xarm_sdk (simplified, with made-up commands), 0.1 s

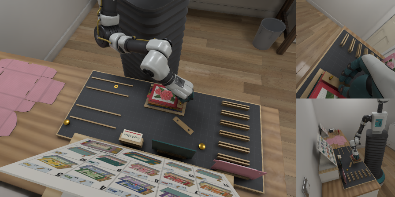R 430 -249 70, 4 6 -100, 86 50 6, 6, tips 15 35 124, 23 54 124, 6 58 126, -10 42 57, -22 41 52. Base. Camera 648 -627 725, -40 35 -85, 69 73 -3
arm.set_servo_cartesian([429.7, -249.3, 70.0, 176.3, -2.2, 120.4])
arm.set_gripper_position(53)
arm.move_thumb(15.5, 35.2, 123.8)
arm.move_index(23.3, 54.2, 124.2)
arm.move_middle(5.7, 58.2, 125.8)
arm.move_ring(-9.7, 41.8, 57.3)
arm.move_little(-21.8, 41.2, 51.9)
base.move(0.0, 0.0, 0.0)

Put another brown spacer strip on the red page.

arm.set_servo_cartesian([430.1, -249.4, 66.7, 176.4, -2.2, 120.4])
arm.set_gripper_position(0)
arm.move_thumb(15.5, 38.9, 122.6)
arm.move_index(22.9, 54.8, 124.6)
arm.move_middle(6.0, 55.4, 124.3)
arm.move_ring(-9.8, 41.1, 57.5)
arm.move_little(-21.2, 40.4, 52.7)
base.move(-0.1, -0.1, 0.0)
